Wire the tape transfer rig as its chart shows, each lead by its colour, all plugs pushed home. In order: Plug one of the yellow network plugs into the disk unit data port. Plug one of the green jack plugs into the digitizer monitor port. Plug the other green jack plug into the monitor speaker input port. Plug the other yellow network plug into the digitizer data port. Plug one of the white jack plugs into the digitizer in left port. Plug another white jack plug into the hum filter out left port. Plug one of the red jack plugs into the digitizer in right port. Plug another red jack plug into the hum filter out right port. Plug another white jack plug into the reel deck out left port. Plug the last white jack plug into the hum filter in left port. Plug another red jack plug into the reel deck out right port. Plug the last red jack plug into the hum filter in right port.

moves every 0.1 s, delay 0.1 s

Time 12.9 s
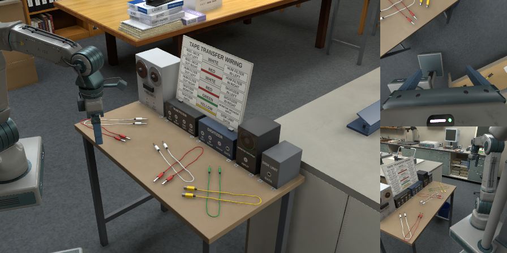C531 R431673526500600500525500403110e350609559

hold
B502500497
B508500487
B516500473
B525499459
R501501499 B532498448
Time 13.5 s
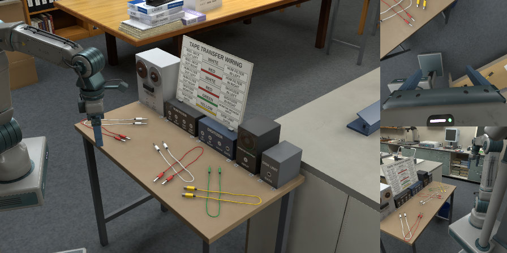C531 R433673522500600500520500402110e353609559

B538498438
R500500499 B543497432
R500500499 B547497426
B549496421
B550496420
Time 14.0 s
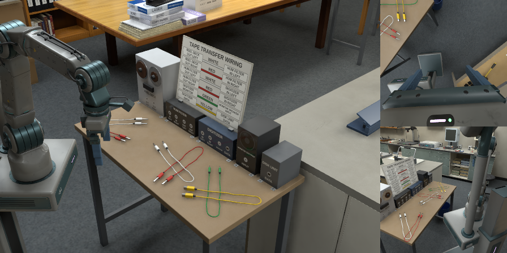C531 R440673498500600500496500400110e370609553

B549496420
B547496425
B544497430
B540497439
B534498448
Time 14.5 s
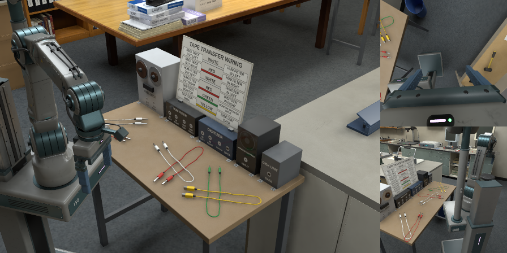C531 R441673469500600500469500405110e389609542

B527498458
B519499471
R500499501 B510499484
R501499502
hold
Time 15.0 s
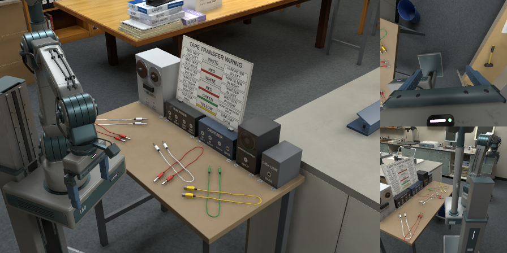C531 R440673457500600500458500409110e398609534

hold
hold
B500500500
R500502500
R500506500e500506500
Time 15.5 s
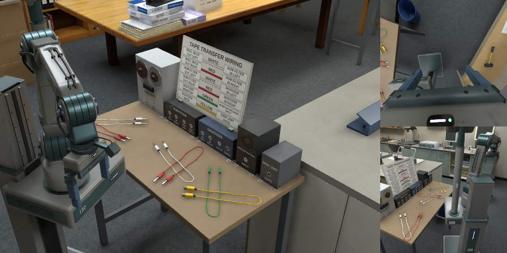C531 R440673458500600500459500409110e398609534

R500511500e500512500
R500516500e500518500
R500520500e500520500
R500525500e500522500
R500527500e500522500
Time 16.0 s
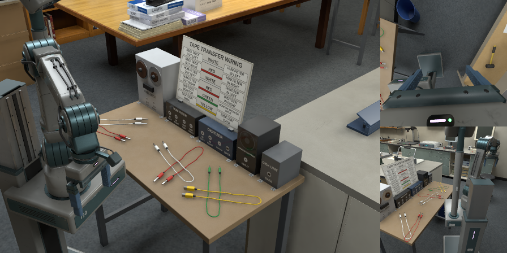C531 R440681458500600500459500409110e398615534

R500525500e500522500
R500523500e500522500
R500522500e500522500
R500522500e500522500
R500520500e500522500
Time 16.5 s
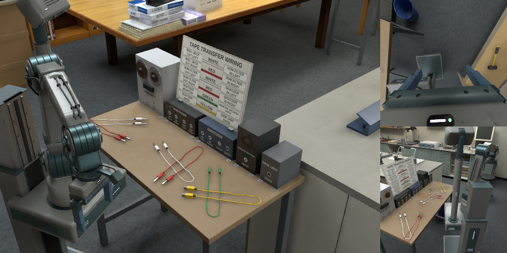C531 R440693458500600500459500409110e398626534

R500521500e500522500
R500522500e500522500
R500522500e500522500
R500522500e500522500
R500521500e500522500
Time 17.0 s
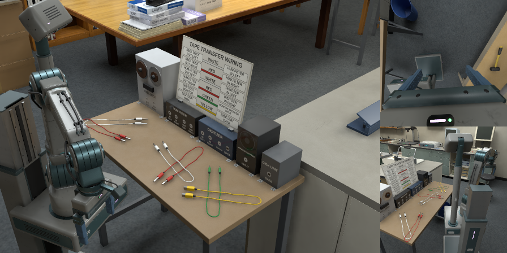C531 R440705458500600500459500409110e398638534

R500522500e500522500
R500522500e500522500
R500522500e500522500
R500521500e500522500
R500521500e500522501
